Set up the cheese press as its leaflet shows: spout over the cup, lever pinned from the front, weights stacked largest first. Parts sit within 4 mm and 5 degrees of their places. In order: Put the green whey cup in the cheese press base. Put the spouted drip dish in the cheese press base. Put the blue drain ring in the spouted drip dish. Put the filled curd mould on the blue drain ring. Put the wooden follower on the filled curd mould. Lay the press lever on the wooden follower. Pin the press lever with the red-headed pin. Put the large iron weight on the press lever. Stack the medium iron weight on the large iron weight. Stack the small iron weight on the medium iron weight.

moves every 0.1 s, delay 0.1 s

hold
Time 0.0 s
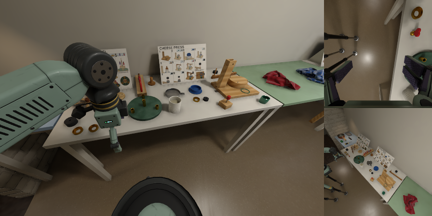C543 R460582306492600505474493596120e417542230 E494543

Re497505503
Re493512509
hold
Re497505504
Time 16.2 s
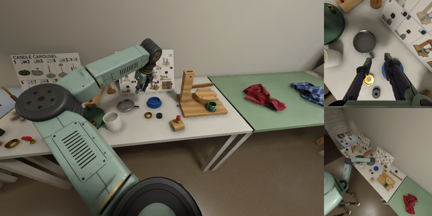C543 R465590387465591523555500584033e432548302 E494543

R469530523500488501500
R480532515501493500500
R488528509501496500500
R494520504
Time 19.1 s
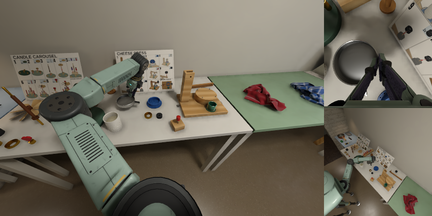C543 R450604397462591518541499591003e432555306 E494543

R548471482499510500500
R552474481499512500500
R552477481499513500500
R554479481499514499500e511491506
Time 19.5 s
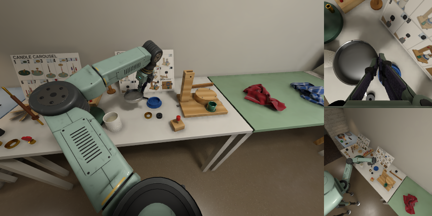C543 R469590390464590524555500584003e435547305 E494543

R555482482499514500500
R555485482499514500500
R557486483500515500500
R557487484500516500500
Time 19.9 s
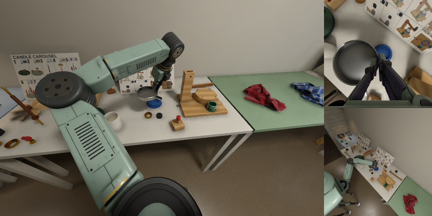C543 R493582381470590530571500570003e441542308 E494543

R557489485499516500500
R558489486499516500500
R559491486500516499500e529496518
R558493488500515499500e530498518
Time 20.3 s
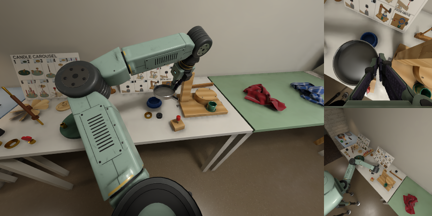C543 R518577374478590536586501551003e451538314 E494543

R560494490500516500500e535497518
R560496493500516500500
R559498496500515500500
R559500499500515500500
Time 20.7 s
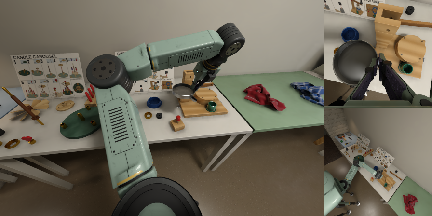C543 R544575370487590540595500530003e466537322 E494543

R559503504500514500500
R559506510500514499500
R555512519500513499500
R548517528501512499500
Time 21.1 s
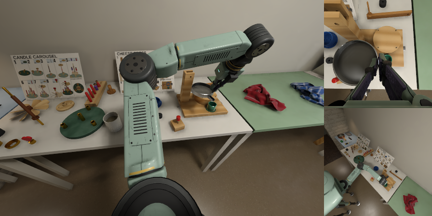C543 R570576371496591541600501509003e485538328 E494543

R536522539501511499500
R523524545501510500500
R512525543501508500500
R505524535501505499500
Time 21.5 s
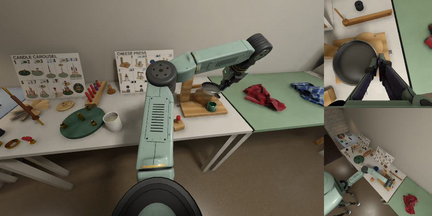C543 R586585386503591541600501492003e501546332 E494543

R501522523501503499500
R499518511
R498510504
hold
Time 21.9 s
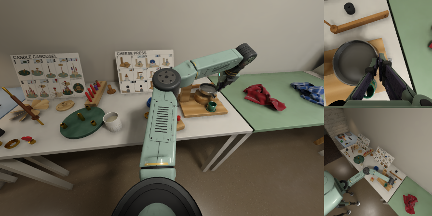C543 R588594396506591542599500486003e503552334 E494543

hold
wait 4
R500501500
R500503501
R501505501501499501500
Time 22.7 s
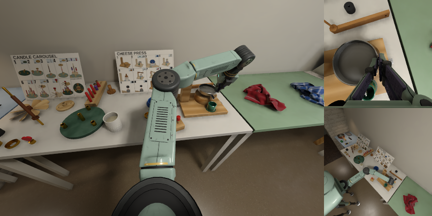C543 R588595397506591542599500487003e503553334 E494543

R501505501
R500505500500499500500
R499505500
R500506500
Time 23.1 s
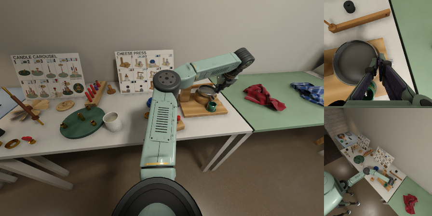C543 R588598397505590542599500488003e503554334 E494543

R500506500
R500505500
R500504500
hold
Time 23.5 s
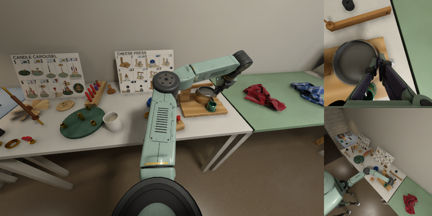C543 R588600397505590542599500488003e503555335 E494543

R500504500
hold
hold
R500500500
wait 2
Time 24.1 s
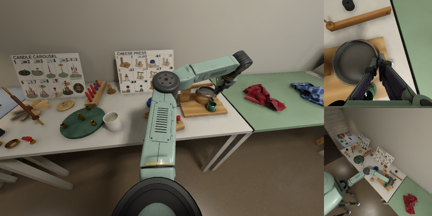C543 R588600397505591542599500488003e503555335 E494543

hold
R500501500500500500513
hold
hold
hold
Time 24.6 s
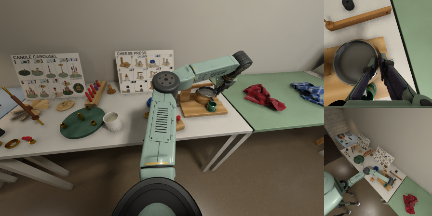C543 R588600397505591542599499488015e503555335 E494543

hold
hold
R500496499
R499489494
R498481486
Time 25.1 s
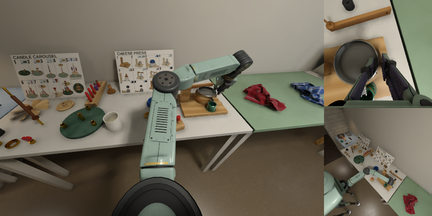C543 R588599397505591542599500488019e503555335 E494543

R496474477500499500500
R491471469499498500540
R480473462498497500540
R469478460497495500540
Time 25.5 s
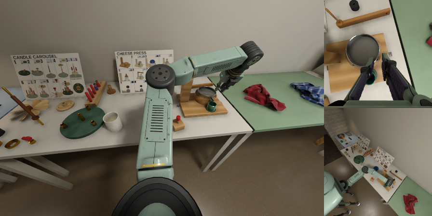C543 R585588385505591542599499490022e498548333 E494543

R458484467496494500540
R451488475496494500540
R445490481496493500540
R443493486495493500540
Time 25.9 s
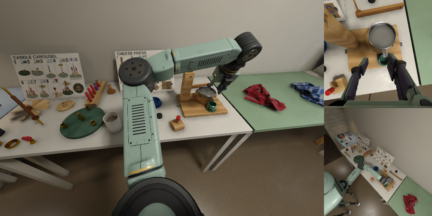C543 R566581372502592539600498498055e481542329 E494543

R442496491495493501540e455503485
R441498495495493500540e457506484
R440500498495492500535e457507482
R441503502495492500500
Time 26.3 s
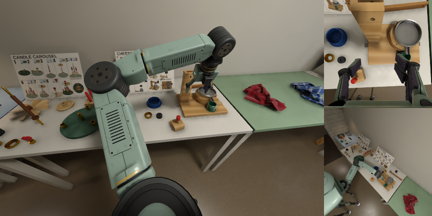C543 R541579369499594533600498509091e460542322 E494543

R440506505495492500500
R442509508496492500500
R444511512496492501500
R446514516496493501500
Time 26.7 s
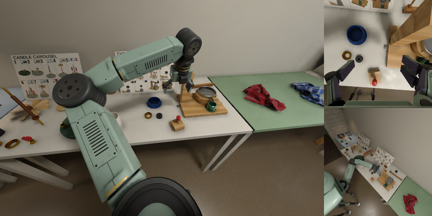C543 R516582371496596528598498521112e444546313 E494543

R448519521496493500500
R453524525497494500500
R461529529498494500500e492519500
R470532531498495500500e498521506
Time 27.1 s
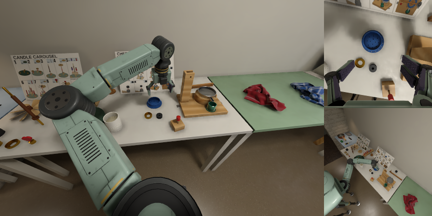C543 R495591381494597522595499530112e435552308 E494543

R480533528498497501500
R490529522500498501500
R496523513
R498516506
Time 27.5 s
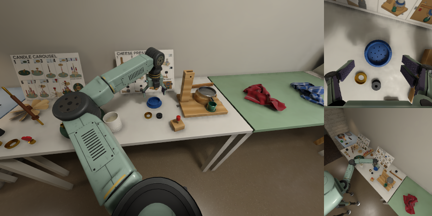C543 R487604392493598519594500535112e435560311 E494543

R500508502500500500500
hold
hold
hold
hold
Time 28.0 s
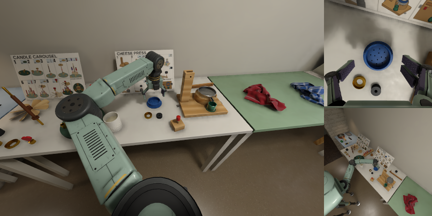C543 R487607393493598519594500535112e435562312 E494543

R500509502501500500500
R500518504
R499521504
R499517503500500500464
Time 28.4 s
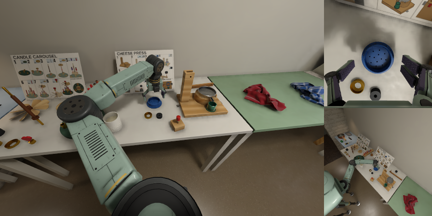C543 R487612394493598520594500535112e435564312 E494543

R499510502
R500504501
hold
hold
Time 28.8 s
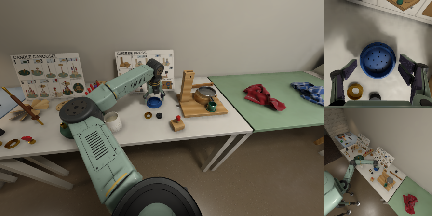C543 R486616395493598520594500535099e435566312 E494543

R500500500
hold
hold
hold
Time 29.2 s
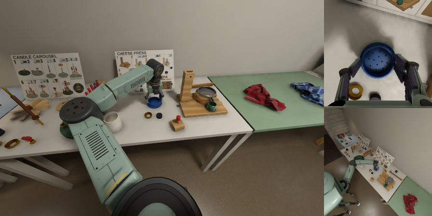C543 R486616395493598520594500535084e435566312 E494543

R501490498
R502478494500501500490
R507467482500503500500
R513462471500505500500
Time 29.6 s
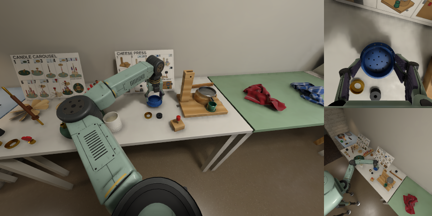C543 R487610393493598520594500534084e435564312 E494543

R521461466500506500500
R528463466499507500500
R536464467499509500500e507483501
R542467469499510500500e513485507
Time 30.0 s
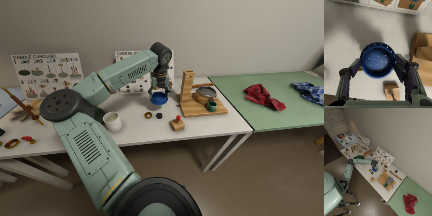C543 R497593378495598521597500524084e433555307 E494543

R545470473499510500500
R549472476499511500500
R552475480500512500500
R554478483500512500500
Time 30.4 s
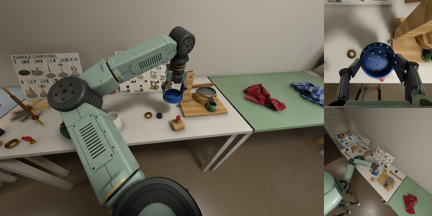C543 R517580367498598521600500508084e441548311 E494543

R557480487500512499500
R558483492500512499500
R558488500500512500500
R558492507500511500500e549497522
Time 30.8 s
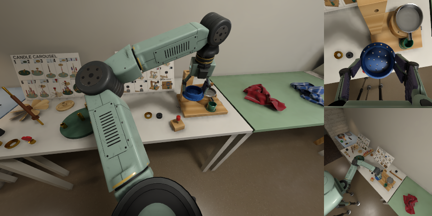C543 R541572362502598521600500490084e457541319 E494543

R557498517500511499500
R552505526501511499500
R543512537501511499500
R534517545501510499500
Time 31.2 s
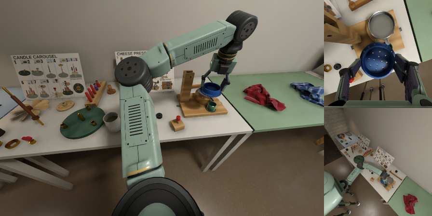C543 R565572370505598520596500474084e479541328 E494543

R522522551501509499500
R513524553502508499500
R505525547502506500500
R501525537501504500500
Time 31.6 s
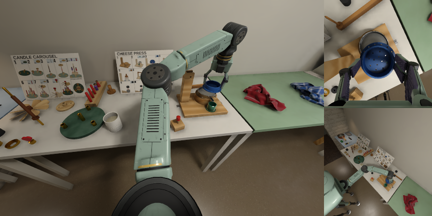C543 R574582391508598518592500461084e495547333 E494543

R499522524
R498519512
R498510505
R498504502
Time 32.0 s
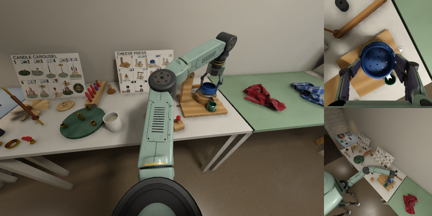C543 R574590400508598519591500459084e500553334 E494543

R499501500500501500500
hold
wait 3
R500501500
R500503500
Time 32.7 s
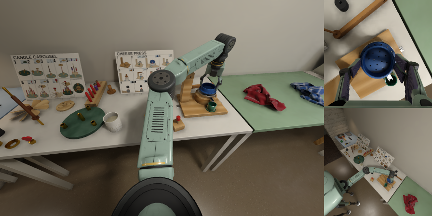C543 R574591400509598519591500458084e500553335 E494543

R500505500
R500506500
R500506500501499500500
R500505500
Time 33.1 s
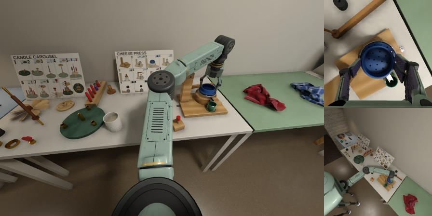C543 R574593400509598519591500458084e499554335 E494543

R500505500
R500505500
R499505500
R499505500
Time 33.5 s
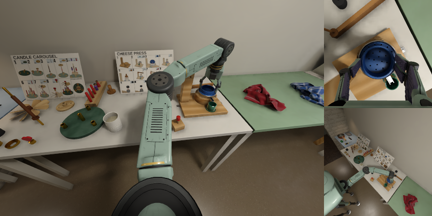C543 R574595400509598520591500459084e498555335 E494543

R500506500
R500506500
hold
R500502500
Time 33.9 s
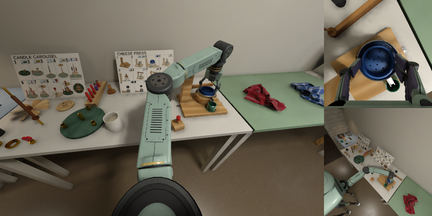C543 R574597400509598520591500459084e498556336 E494543

hold
hold
R500500500
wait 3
R500500500500500500517
hold
hold
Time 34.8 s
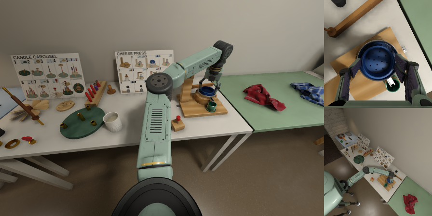C543 R574597400509598520591500459085e498556335 E494543

hold
hold
hold
R500498500
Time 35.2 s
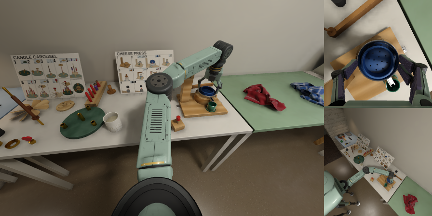C543 R574598400509598520591500459101e498556335 E494543

R499489497
R498480491
R496474478501498500500
R494473465501495500500
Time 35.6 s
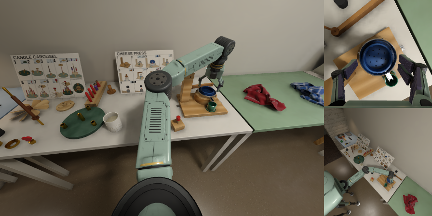C543 R573592397509598520591500459101e497554335 E494543

R490479453501492501500
R485485446502490501500
R476489446502489501500
R468490451502488501500
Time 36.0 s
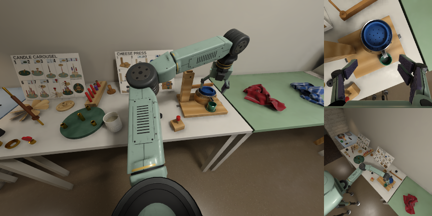C543 R568583376505597525596502471101e484546331 E494543

R461491456502486501500
R454492459502485501500e458489480
R450494465502484501500
R447496470502483501500
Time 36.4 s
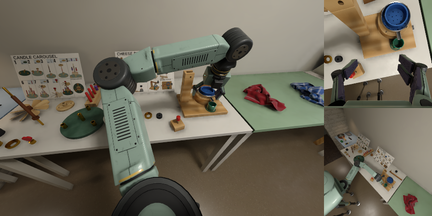C543 R550579358499595530600504491101e466540323 E494543

R444497473503483502500
R443498476503483502500
R442499480503483501500e460500467
R441499483503482501500e461504466
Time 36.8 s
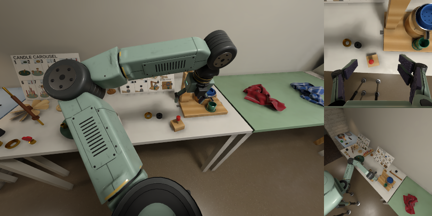C543 R526578347490593535599505517101e447536310 E494543

R439500485503482502500e462505462
R440501487503483502500e465507460
R438502489503483502500e466511458
R438503491503483501500
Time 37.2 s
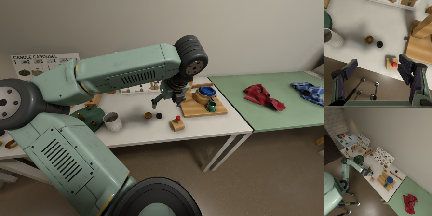C543 R501578341479591536591504541101e430539294 E494543

R438504493503483501500
R439506494503484501500e478502445
R438507495503486502500e482502444
R438508495503487502500
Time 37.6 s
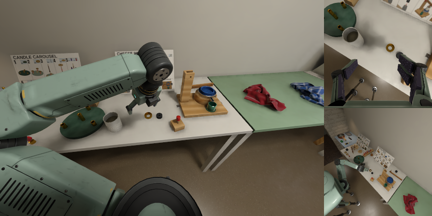C543 R474581338470589535579502562101e418544273 E494543

R440511498503488501500
R444514500503489501500e492510459
R453520501502491501500e497502464
R465523502501494501500e498505478
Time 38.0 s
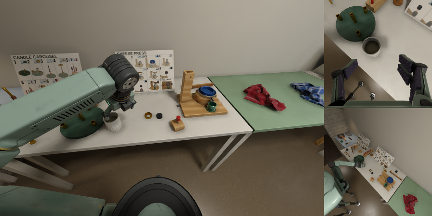C543 R449586337463587533567500574101e412549253 E494543

R478522504501497501500
R489517505
R497509503
R500503501
